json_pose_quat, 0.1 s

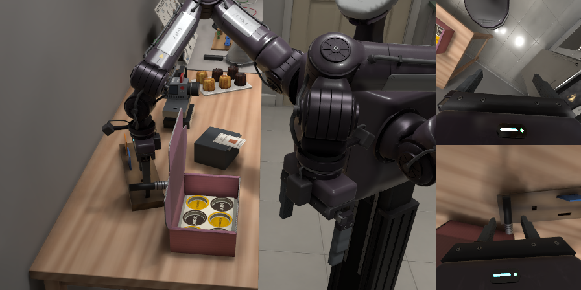R 438 -349 104, 0 1 -100, -25 -97 -1, 54. L 414 282 368, 0 0 -100, 0 100 0, 110. Base. Camera 843 718 886, -44 -73 -52, -87 50 2
{"right": {"position": [0.438, -0.349, 0.104], "rotation": [0.004, -0.992, 0.128, -0.001], "gripper": 0.054}, "left": {"position": [0.414, 0.282, 0.368], "rotation": [0.001, 0.000, -1.000, 0.000], "gripper": 0.110}, "base": [0.000, 0.000, 0.000]}

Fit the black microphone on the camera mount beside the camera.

{"right": {"position": [0.437, -0.348, 0.099], "rotation": [0.002, -0.992, 0.128, -0.004], "gripper": 0.040}}
